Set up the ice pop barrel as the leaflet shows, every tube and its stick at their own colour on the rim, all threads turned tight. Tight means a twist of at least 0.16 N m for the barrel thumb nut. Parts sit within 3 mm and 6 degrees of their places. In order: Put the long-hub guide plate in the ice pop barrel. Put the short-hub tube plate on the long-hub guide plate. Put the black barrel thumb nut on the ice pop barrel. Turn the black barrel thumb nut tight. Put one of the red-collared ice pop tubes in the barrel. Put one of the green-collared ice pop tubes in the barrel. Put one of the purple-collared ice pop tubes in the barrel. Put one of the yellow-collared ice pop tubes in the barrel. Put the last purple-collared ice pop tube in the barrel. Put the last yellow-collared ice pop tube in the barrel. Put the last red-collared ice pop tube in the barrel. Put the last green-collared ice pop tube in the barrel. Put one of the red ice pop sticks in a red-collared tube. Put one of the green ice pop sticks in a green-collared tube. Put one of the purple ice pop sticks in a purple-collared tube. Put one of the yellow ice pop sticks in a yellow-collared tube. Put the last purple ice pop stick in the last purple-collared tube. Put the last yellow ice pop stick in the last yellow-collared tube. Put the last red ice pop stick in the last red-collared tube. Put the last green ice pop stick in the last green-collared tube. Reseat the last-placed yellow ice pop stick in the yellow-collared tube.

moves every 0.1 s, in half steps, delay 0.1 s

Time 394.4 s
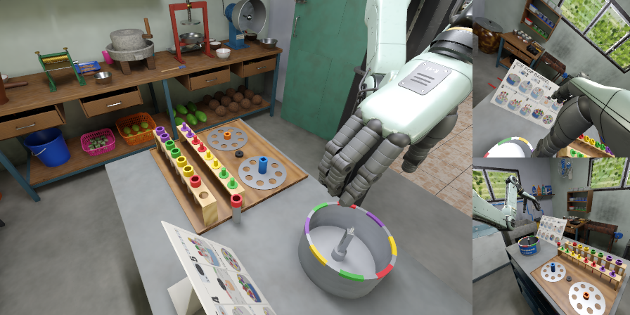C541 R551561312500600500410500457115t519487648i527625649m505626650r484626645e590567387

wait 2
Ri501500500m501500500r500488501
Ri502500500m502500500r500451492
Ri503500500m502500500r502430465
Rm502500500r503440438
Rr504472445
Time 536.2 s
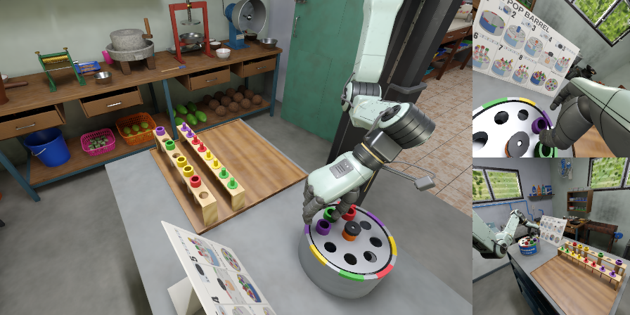C541 R549617337499600500402499479031t519521648i519591650m508552588r487548578e597588427

R411482549500496498500
R409490549500496500500
R412496551
R412498551500498500500
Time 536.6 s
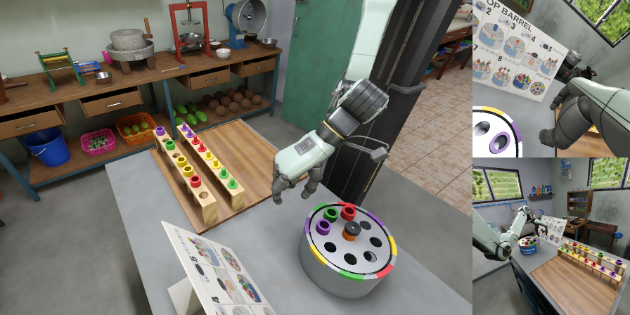C541 R530612348500600500403500476031t519522648i519591650m508552589r487548580e591589432

R412500551500496500500
R410502551500496502500
R410504551500496502500
R410504551
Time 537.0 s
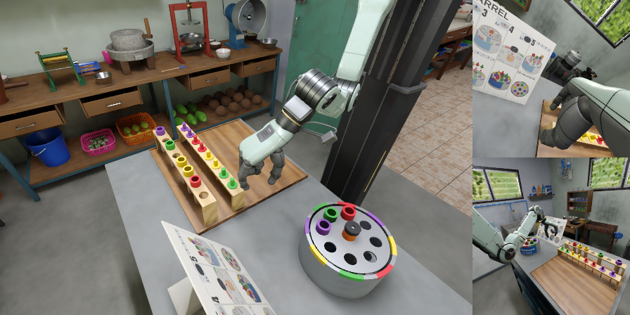C541 R511612359500600500404500473031t519522648i519591650m508552589r487548580e585589436

R411504549500498502500
R411506549500496500500
R412508551
R412510551500498502500
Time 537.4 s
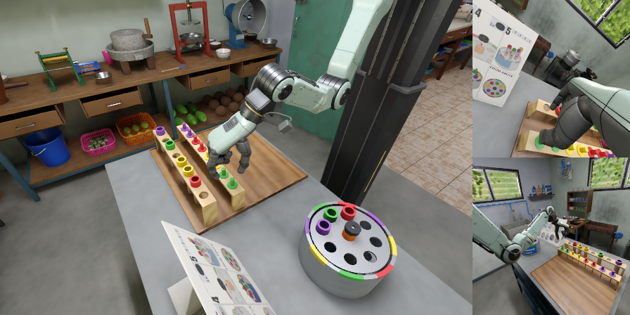C541 R491613371501600500405501470031t519522648i519591650m508552589r487548580e576587438

R410510551500496502500
R412514551
R419518546498498502500
R431526539498498502500
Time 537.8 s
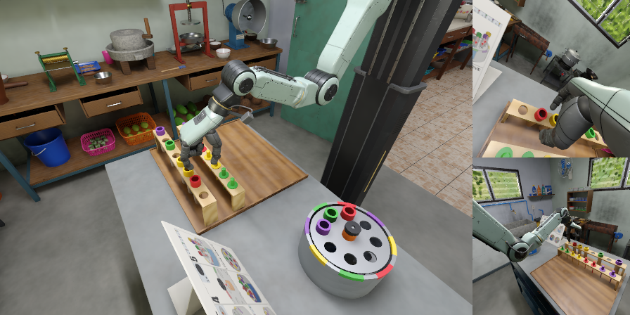C541 R471616383501600500405501468031t519522648i519591650m508552589r487548580e566584441

R452526528500498502500
R479522512
R496516500
hold
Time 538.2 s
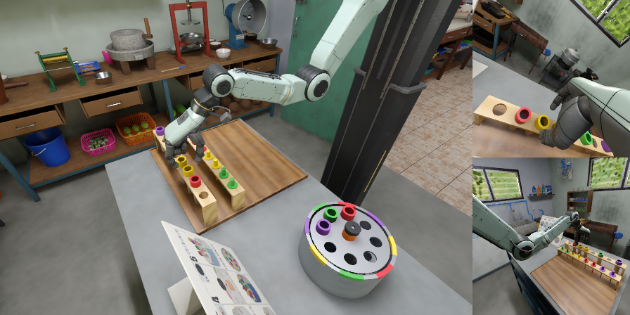C541 R460621389501600500406501466031t519522648i519591650m508552589r487548580e561582443

hold
hold
hold
R500512500t500503500i500497500
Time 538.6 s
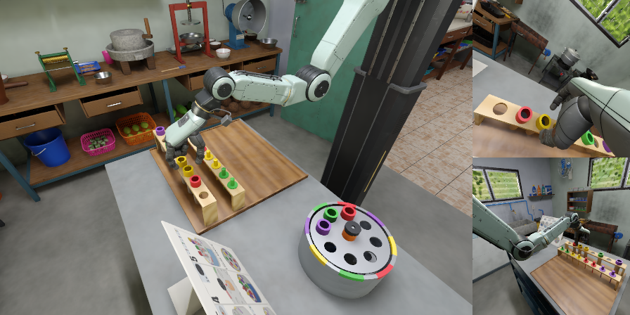C541 R460622389500600500406500466031t519522648i519591650m508552589r487548580e561582443

R502522498t500504500i500495500
R502524498t500504500
R500518500t500504500i500495500
R500512502t500503500i500495500
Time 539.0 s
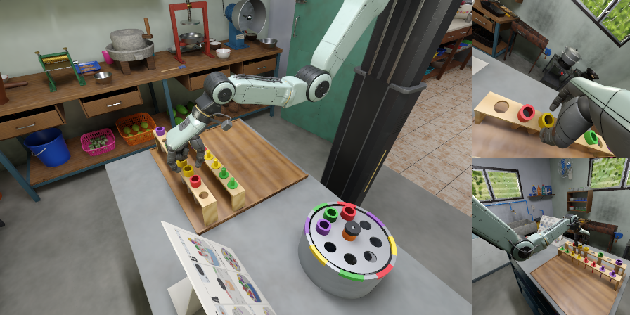C541 R460626388500600500406500466026t519525648i520587650m508552589r487548580e562582443

R500506500t500503500i500495500
R500502500t500503500i500495500
Rt500504500i500495500
R500500500i501495500
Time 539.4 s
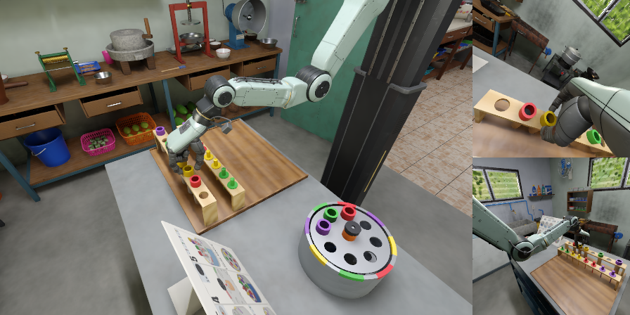C541 R460628389500600500406500466020t519528648i520582650m508552589r487548580e562582443

Rt500504500i500498500
R500498500t500501500i500497500
R500484500t501505499i501494498m500500498r500500498
R500466500t501508498i502489497m500500496r500500496
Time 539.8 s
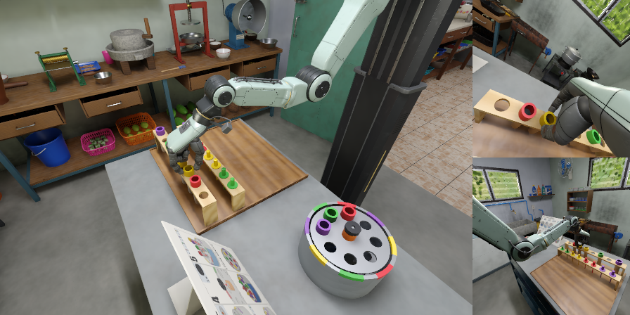C541 R460628389500600500406500466017t519530649i520580651m508552589r487548580e562582443

R500438500t501509498
R500414500t500511498m500500496r500500496
R500402498m500500496r500500497
R506402496m500500496r500500497
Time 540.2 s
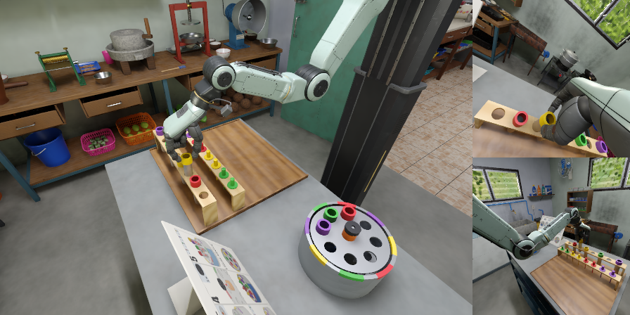C541 R460612389500600500406500467015t520531649i521578650m508553584r487548575e560581442

R527412484500502500500t501510498i501490498m500500496r500500497
R552430468500506500500
R573458454500508502500m500500496r500501497
R584484448498510502500
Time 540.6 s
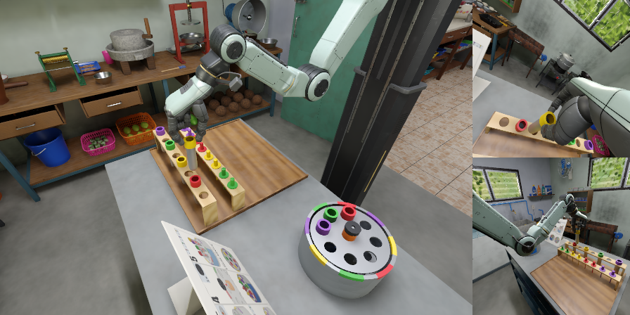C541 R467595384499600499405498470015t520531649i521579650m508553580r487549571e559579438

R590498445498510502500
R588500445498510502500m500501498r500501498
R588500447498510502500
R588500447498508502500
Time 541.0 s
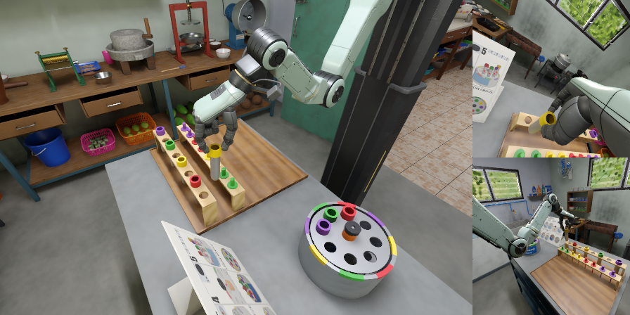C541 R487594371496600497403495477016t520531649i521579650m508553576r487550569e570583434

R590500445498508500500r499502499
R588498445498510500500
R586500447498510502500
R586500447498508502500
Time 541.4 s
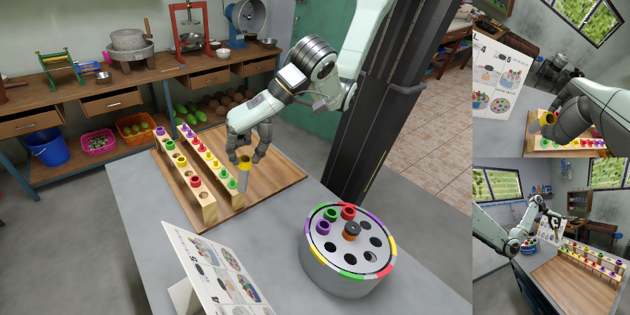C541 R506594359493600496401493485016t520531649i521579650m508554576r486552567e580585430

R588498447498510502500
R588498445498510502500
R588500445498508502500
R586500447498508500500
